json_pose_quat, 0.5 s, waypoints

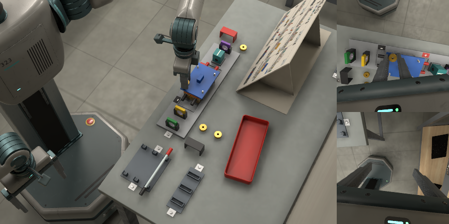R 437 -221 1025, 0 0 -100, 0 -100 0, 128. L 448 363 954, 0 0 -100, -51 86 0, 24. Base. Camera 1054 -260 2198, -39 34 -86, 72 69 -5
{"right": {"position": [0.437, -0.221, 1.025], "rotation": [0.001, 1.000, -0.001, -0.001], "gripper": 0.128}, "left": {"position": [0.448, 0.363, 0.954], "rotation": [0.000, -0.265, 0.964, 0.001], "gripper": 0.024}, "base": [0.000, 0.000, 0.000]}

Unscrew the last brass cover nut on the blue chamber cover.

{"right": {"position": [0.436, -0.221, 1.024]}, "left": {"position": [0.448, 0.362, 0.955], "rotation": [0.000, -0.795, 0.606, -0.003], "gripper": 0.013}}
